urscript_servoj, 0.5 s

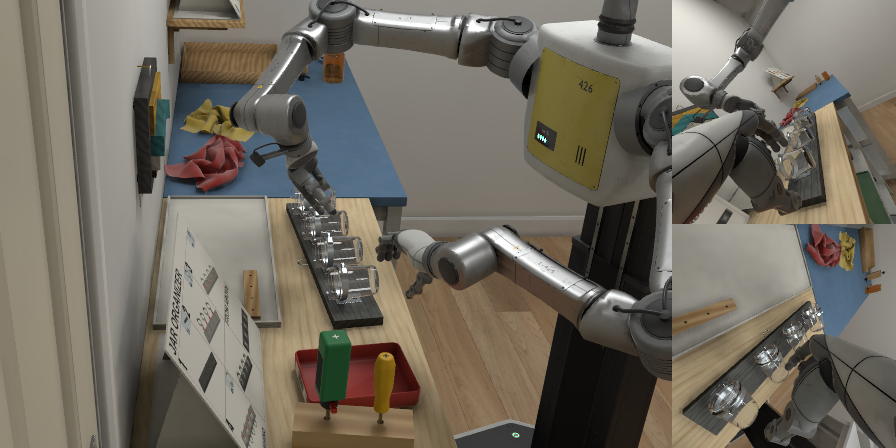R joints 79 57 -91 86 -73 96 -51, 518 -224 197, -41 48 -77, -23 -88 -42, 56, tips 11 2 134, 16 101 136, 7 47 80, -11 44 71. L joints 39 50 -66 129 66 -27 -13, 444 -17 148, 3 -47 -88, -5 88 -47, 69, tips 12 -8 134, 25 -93 135, 7 -94 135, -12 -94 132. Torso joints 816. Camera 1207 1177 968, -41 -79 -46, -90 43 6
servoj([1.3872, 1.0009, -1.5910, 1.4927, -1.2691, 1.6754, -0.8859]) # right
rq_move(117) # right
set_thumb([0.011, 0.002, 0.134]) # right
set_index([0.016, 0.101, 0.136]) # right
set_middle([0.007, 0.047, 0.080]) # right
set_ring([-0.011, 0.044, 0.071]) # right
servoj([0.6812, 0.8763, -1.1451, 2.2587, 1.1551, -0.4657, -0.2229]) # left
rq_move(84) # left
set_thumb([0.012, -0.008, 0.134]) # left
set_index([0.025, -0.093, 0.135]) # left
set_middle([0.007, -0.094, 0.135]) # left
set_ring([-0.012, -0.094, 0.132]) # left
set_torso([0.816])

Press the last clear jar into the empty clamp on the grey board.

halt
